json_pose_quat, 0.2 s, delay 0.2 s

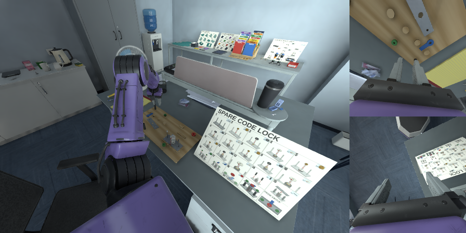R 461 -165 462, 0 0 -100, 0 100 0, 94. L 389 732 121, 14 14 -98, -72 69 0, 29. Base. Head 56 42. Camera 97 69 627, 42 62 -67, 83 -56 0
{"right": {"position": [0.461, -0.165, 0.462], "rotation": [0.001, 0.000, 1.000, 0.000], "gripper": 0.094}, "left": {"position": [0.389, 0.732, 0.121], "rotation": [0.094, -0.392, 0.914, 0.039], "gripper": 0.029}, "base": [0.000, 0.000, 0.000], "head": [0.978, 0.731]}

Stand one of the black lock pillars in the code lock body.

{"right": {"position": [0.461, -0.164, 0.461]}, "left": {"position": [0.400, 0.806, 0.099], "rotation": [0.114, -0.481, 0.867, 0.062]}}
